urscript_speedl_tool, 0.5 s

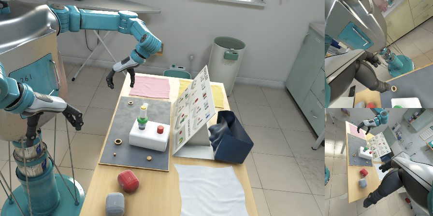R -224 464 494, 0 100 0, 74 0 67, 96, tips 15 -12 123, 21 106 124, 4 106 125. L -110 593 960, 1 100 0, 98 -1 20, 67, tips 15 -6 125, 24 -88 125, 7 -88 125. Camera 871, 6 59 81, 99 -10 0

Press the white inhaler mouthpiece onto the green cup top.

halt
